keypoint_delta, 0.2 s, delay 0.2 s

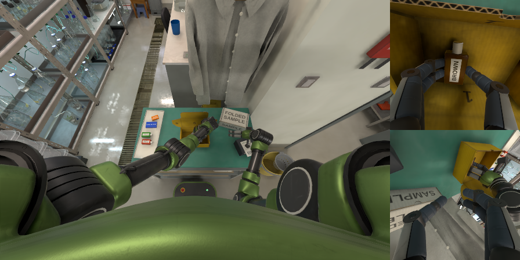R 253 797 380, -65 65 40, -76 -55 -34, 30, tips 0 -24 146, 12 23 147, -12 23 147. L 30 936 414, 0 100 6, -100 0 -2, 35, tips 0 27 145, 12 -25 147, -12 -26 146. Base. Head 0 63. Camera 966, 0 89 45, 100 0 0

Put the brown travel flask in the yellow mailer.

R500500499503502502496497499t500500500i500500500m500500500 L500508500513500496484500496t500487496i500512497m500510497 B500500500 E500500
